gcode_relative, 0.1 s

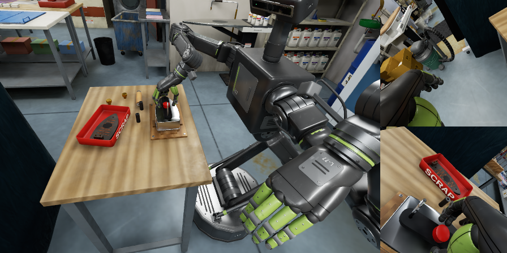R 395 -87 944, 1 2 -100, 100 -1 1, 45, tips 15 17 124, 23 76 125, 6 77 125, -10 40 66, -21 39 60. L 270 480 1099, 1 0 -100, -97 -26 -1, 96, tips 15 12 123, 21 -106 124, 4 -106 125, -13 -107 122, -28 -104 102. Base. Camera 462 596 1406, -20 -73 -65, -98 20 6

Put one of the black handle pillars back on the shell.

T1 G91 G1 X0.0 Y-0.1 Z11.2 A0.0 B0.0 C0.0 S44.8
